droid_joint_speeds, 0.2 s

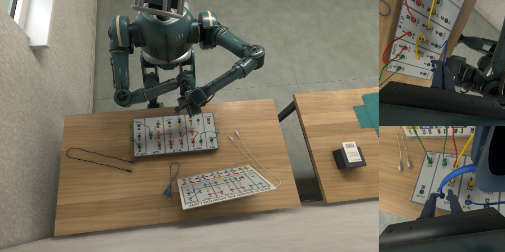R joints 72 4 -88 110 38 -90 79, 402 112 130, 55 24 -80, 41 -91 1, 30. L joints 114 30 -105 96 125 -83 -17, 419 76 253, -21 -16 -96, -95 -18 24, 3. Torso joints 370. Base. Camera 867 -8 1243, -33 8 -94, 11 99 4

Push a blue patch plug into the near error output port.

[0.00, -0.01, 0.00, -0.02, 0.00, 0.01, -0.01, 0.73, 0.00, 0.00, 0.00, 0.00, 0.00, 0.00, 0.00, 0.94, 0.000, 0.000, 0.000, 0.00]
